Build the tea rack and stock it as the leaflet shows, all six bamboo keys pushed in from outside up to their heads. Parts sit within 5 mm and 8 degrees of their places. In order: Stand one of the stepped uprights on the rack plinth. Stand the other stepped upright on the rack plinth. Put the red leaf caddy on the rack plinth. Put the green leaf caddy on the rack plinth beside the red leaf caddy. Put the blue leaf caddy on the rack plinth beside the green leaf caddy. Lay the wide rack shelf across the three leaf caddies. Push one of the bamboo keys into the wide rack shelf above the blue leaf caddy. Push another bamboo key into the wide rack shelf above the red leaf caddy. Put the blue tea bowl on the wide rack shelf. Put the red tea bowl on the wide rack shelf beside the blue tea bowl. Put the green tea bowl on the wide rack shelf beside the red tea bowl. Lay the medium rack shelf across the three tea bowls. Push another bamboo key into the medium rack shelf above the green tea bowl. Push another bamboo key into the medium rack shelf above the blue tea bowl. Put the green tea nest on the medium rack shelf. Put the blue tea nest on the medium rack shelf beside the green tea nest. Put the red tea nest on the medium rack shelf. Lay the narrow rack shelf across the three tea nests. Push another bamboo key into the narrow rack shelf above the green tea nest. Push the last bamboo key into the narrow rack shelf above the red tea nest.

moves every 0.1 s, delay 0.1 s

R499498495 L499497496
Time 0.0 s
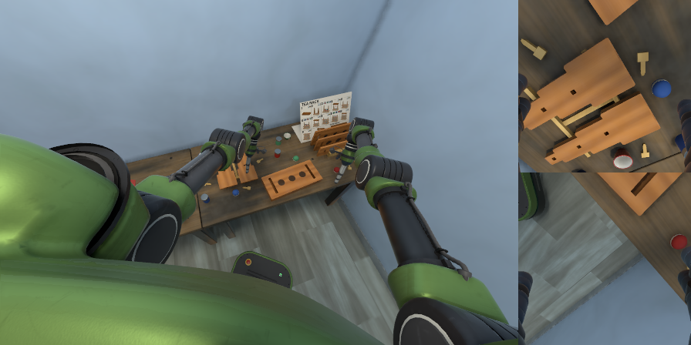C560 R602689367500600500532500595126t500425646i512574647m488574647e583602306 L489711393500600500468500405126t500575645i512426647m488426647e475610338

R499495504504502500500
R499492518510506499500
R498485532515511500500
R496478541519515501500
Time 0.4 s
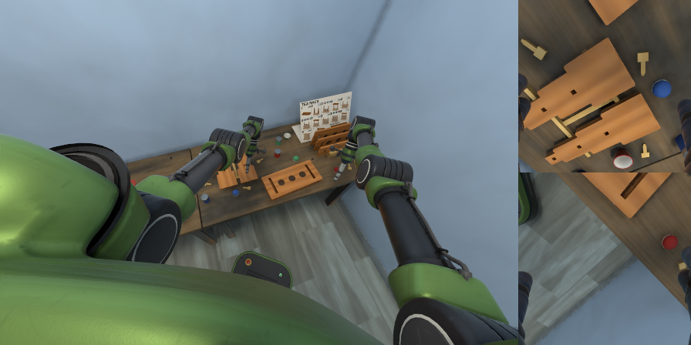C560 R602688371501600506536494593126t500425646i512574647m488574647e583601306 L489711394500600500468500405126t500575645i512426647m488426647e475610338

R495469545521516504500
R493464544521516506500
R492459544520516508500
R491457542518516510500
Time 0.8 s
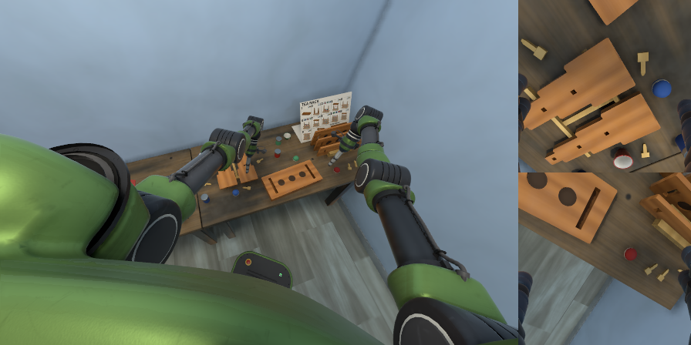C560 R600677388499595530554475580126t500425646i512574647m488574647e583604304 L489711394500600500468500405126t500575645i512426647m488426647e475610338

R490455540518516512500
R490454539517516514500
R489453538517516515500
R489452538516516515500
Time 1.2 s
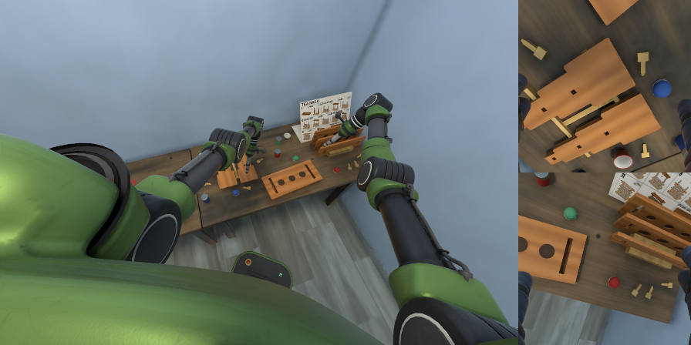C560 R597662404494587549572470562126t500425646i512574647m488574647e584602305 L489711394500600500468500405126t500575645i512426647m488426647e475610338

R488453536516516516500
R489453535516515516500
R490457531514514516500
R491463525512512514500
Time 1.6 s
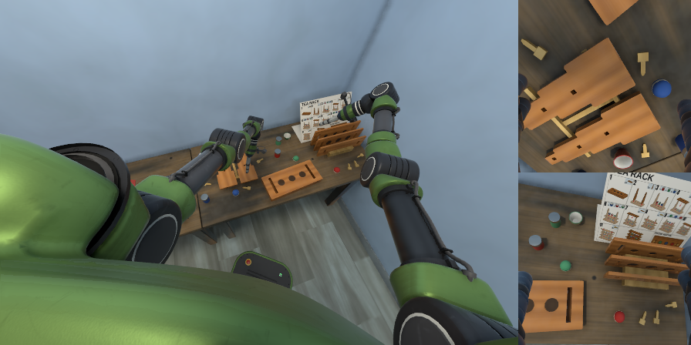C560 R593645418490575566588476541126t500425646i512574647m488574647e585599306 L489711394500600500468500405126t500575645i512426647m488426647e475610338

R493475516508508510500
R496486507505504505500
hold
hold
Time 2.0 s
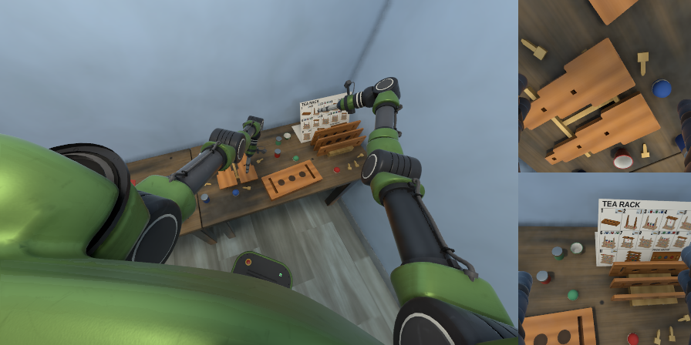C560 R591637425488567573594483531126t500425646i512574647m488574647e585597307 L489711393500600500468500405126t500575645i512426647m488426647e475610338

hold
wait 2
R499498496
R498498494
hold
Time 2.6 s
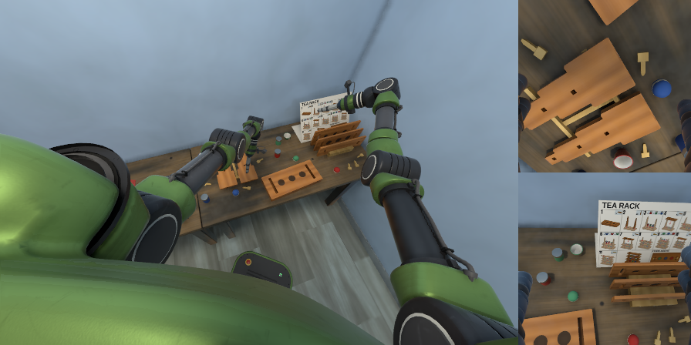C560 R591637425488567573594483531126t500425646i512574647m488574647e585598306 L489711393500600500468500405126t500575645i512426647m488426647e475610338

hold
R499498497
hold
hold
R501504491504496493500 L504501489500492503500e501511492
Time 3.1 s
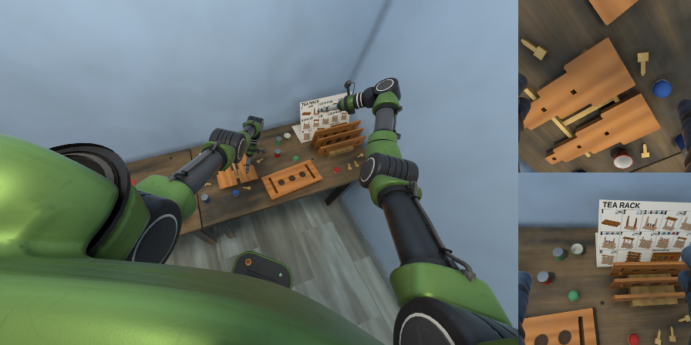C560 R590637424488567573594483531126t500425646i512574647m488574647e585600306 L489711394500600500468500405126t500575645i512426647m488426647e475610338

R502509484508491486500 L509504483500483506500e504517487
R504515476512487477500 L515508475501475509500e506525481
R505516471515485473500 L518509471501470511500e506523479
R504518467516485469500 L520510466501467511500e506526476
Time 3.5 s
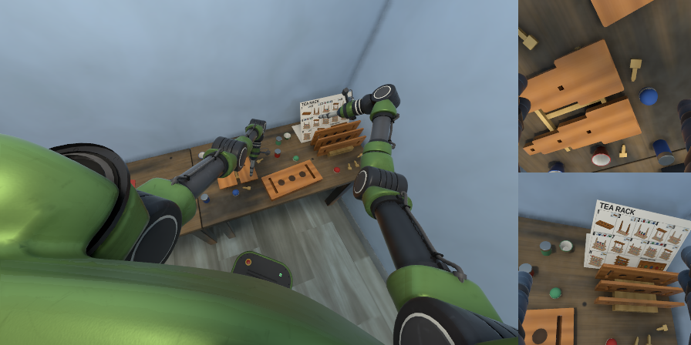C560 R592640419492561579585462538126t500425646i512574647m488574647e584609301 L493713389492600500488499401126t500575645i512426647m488426647e476616333

R504517464516486468500 L520510465501466511500e505526475
R503516463515488466500 L522509462500465510500
R503515461514490465500 L522508459499465510500
R502514459513491465500 L523505454498465509500
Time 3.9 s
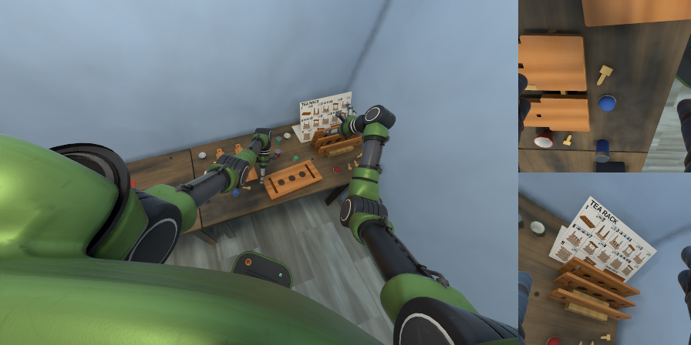C560 R593646408499546589556427539126t500425646i512574647m488574647e578629287 L500717377480598494530501404126t500575645i512426647m488426647e477627324

R502512457512492464500 L523503450498465508500
R502510454510492464500 L524501447497464506500
R501509453509493463500 L524500445496464505500
R501508452507493463500 L523498444495465503500
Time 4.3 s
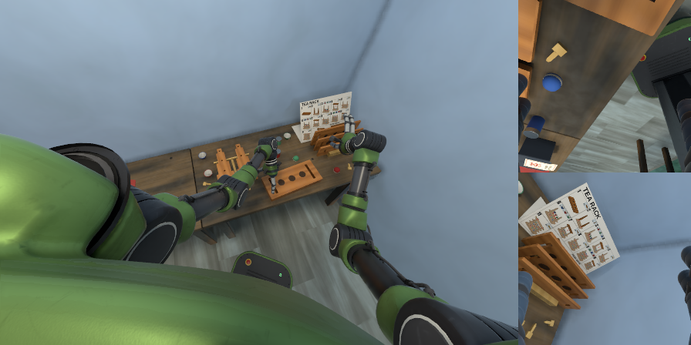C560 R595650393506532595514406531126t500425646i512574647m488574647e571643269 L509718360476595482567503426126t500575645i512426647m488426647e476638310

R501507451505493462500 L522497446495467502500
R501506451503493462500 L519497453495471500500
R500505450501493462500 L515497462496477499500
R499505450499493462500 L509498476497486499500
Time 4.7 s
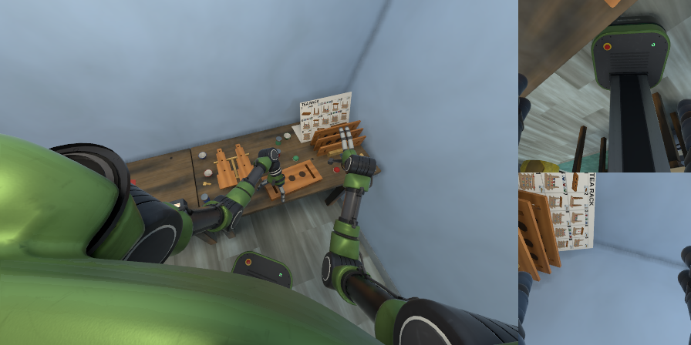C560 R596653376509522597468408524126t500425646i512574647m488574647e564652250 L517717343483593468590501456126t500575645i512426647m488426647e471648294

R499504450497493462500
R499503450495493462500
R499502451494493463500
R499502451492493464500
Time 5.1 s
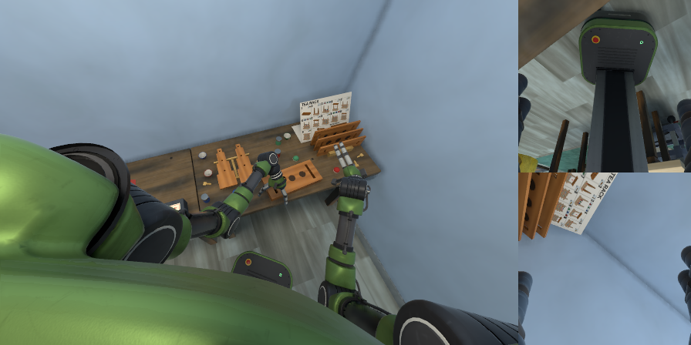C560 R596654359510521597428434522126t500425646i512574647m488574647e559656230 L519717339486593465593500464126t500575645i512426647m488426647e469650290

R498501453491493465500 L499499499
R498501459491494470500
R498500467492495475500
R499500480495497485500
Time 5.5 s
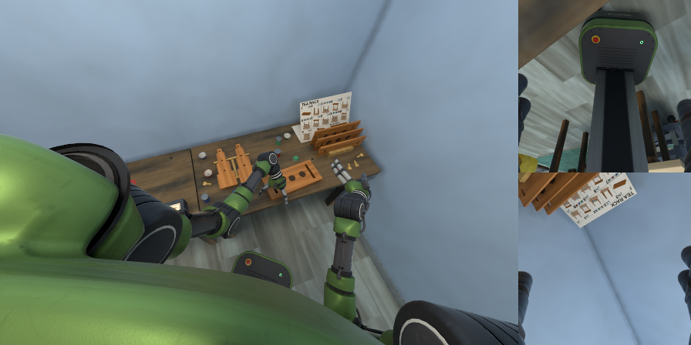C560 R596655343512527595407470520126t500425646i512574647m488574647e555655213 L519717339487593465593500464126t500575645i512426647m488426647e469650290

hold
R500500497
hold
hold
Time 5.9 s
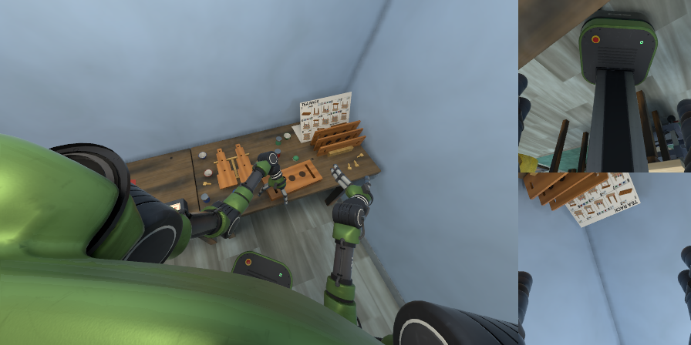C560 R596655340512529595404480519126t500425646i512574647m488574647e554654208 L519717339486593465593500464126t500575645i512426647m488426647e469650290

R499499499
hold
R499499500 L499499498
R499500501
hold
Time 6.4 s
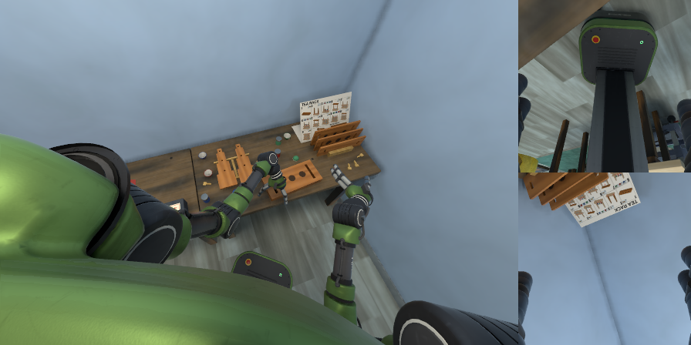C560 R596655340513529595404480519126t500425646i512574647m488574647e554654208 L519717339486593465593500464126t500575645i512426647m488426647e469650290

hold
hold
hold
B502499502
B507498507
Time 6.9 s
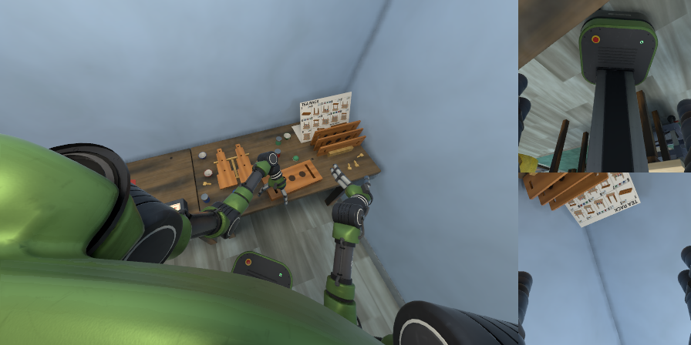C560 R596655340513529595404480519126t500425646i512574647m488574647e554654208 L519717338486593465593500464126t500575645i512426647m488426647e469650290

R500499500 B514495514
B522493522
B529490530
L501501502 B536488536
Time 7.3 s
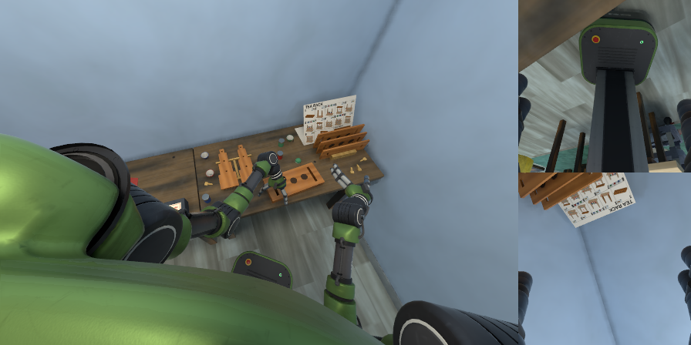C559 R596655341513529595404480519126t500425646i512574647m488574647e555654210 L519717339487593465593500464126t500575645i512426647m488426647e470650292

B542486542
B548485547
B552484552
R499500500 B555484555
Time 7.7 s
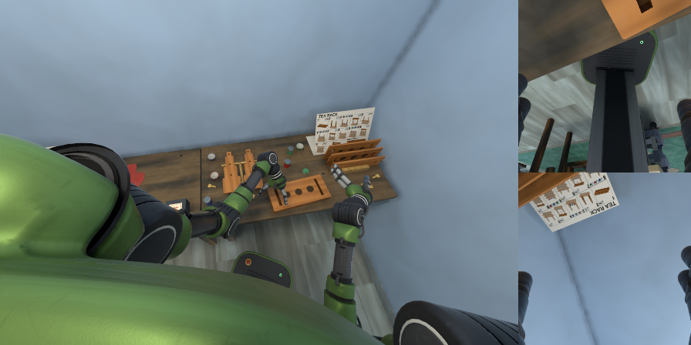C560 R596655341513529595404480519126t500425646i512574647m488574647e554654209 L519717339486593465593500464126t500575645i512426647m488426647e469650290

B558483558
B559483560
B560482560
B559482559
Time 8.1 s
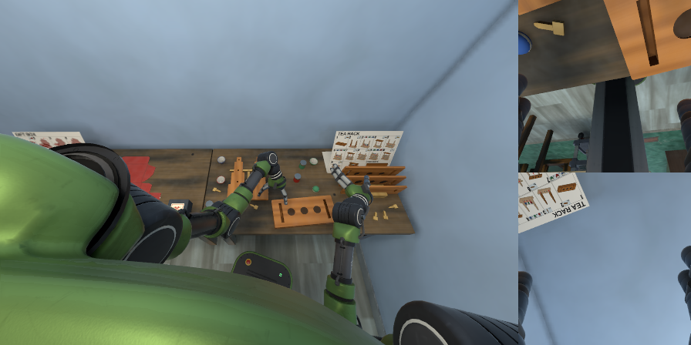C560 R596655341513529595404480519126t500425646i512574647m488574647e554654209 L519717339486593465593500464126t500575645i512426647m488426647e469650290

B557483557
B554484555
B551484551
B547485547
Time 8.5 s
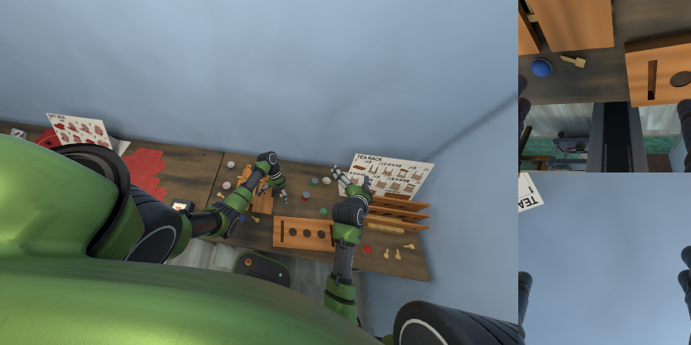C560 R595655340512529595404480519126t500425646i512574647m488574647e553654208 L518717338486593465593500464126t500575645i512426647m488426647e468650289

B541487541
B535489535
B528491529
B521493522
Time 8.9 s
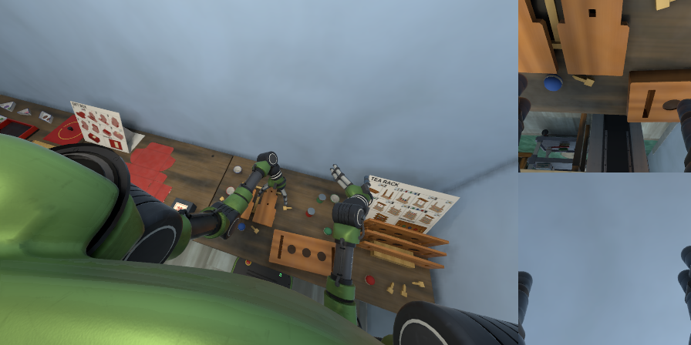C560 R595655340512529595404480519126t500425646i512574647m488574647e553654207 L518717338486593465593500464126t500575645i512426647m488426647e468650288

B513496514
B506498506
hold
hold
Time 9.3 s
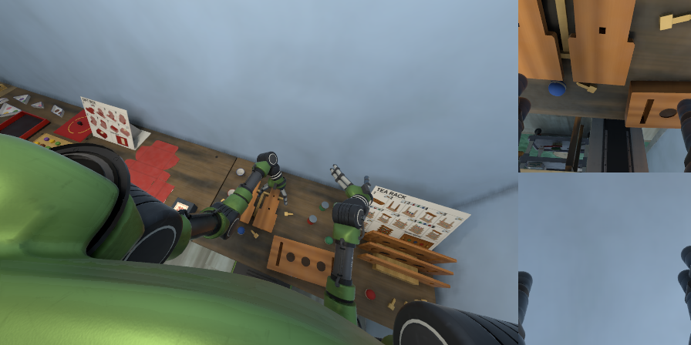C560 R595655339513529595404480519126t500425646i512574647m488574647e553654207 L518717337486593465593500464126t500575645i512426647m488426647e468650288

hold
hold
hold
B502502500
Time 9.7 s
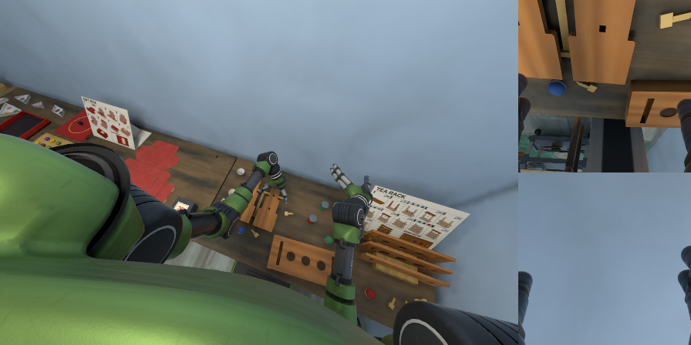C560 R596655341513529595404480519126t500425646i512574647m488574647e554654209 L519717339487593465593500464126t500575645i512426647m488426647e469650290

B507509500
B511516500
B510516500
hold
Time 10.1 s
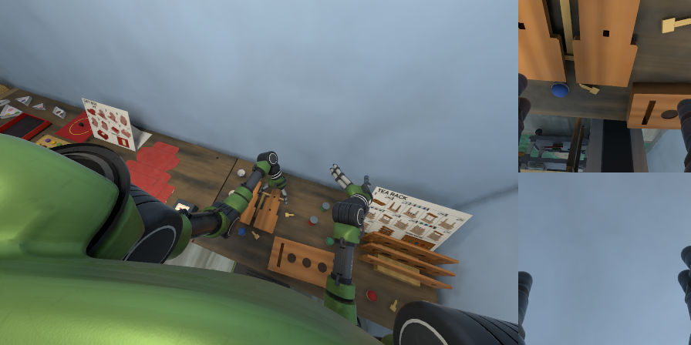C559 R595655341512529595404479519126t500425646i512574647m488574647e552654210 L518717339486593465593501464126t500575645i512426647m488426647e467650291

hold
hold
hold
hold
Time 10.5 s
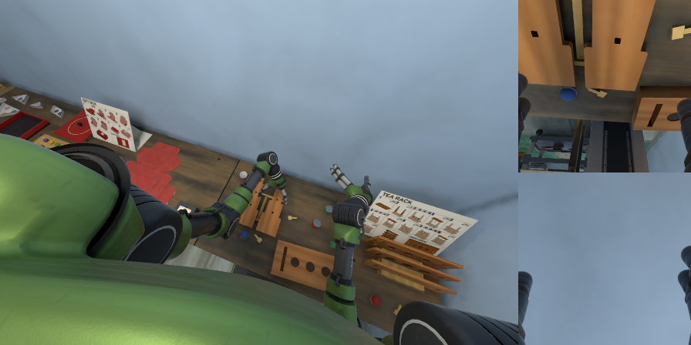C560 R596655339513529595404480519126t500425646i512574647m488574647e555654206 L519717337487593465593500464126t500575645i512426647m488426647e470650288

hold
hold
hold
hold
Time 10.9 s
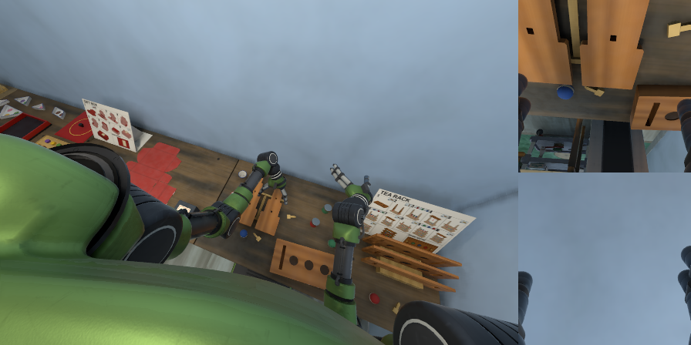C560 R596655341512529595404480519126t500425646i512574647m488574647e554654209 L519717339486593465593500464126t500575645i512426647m488426647e468650290

hold
hold
hold
hold
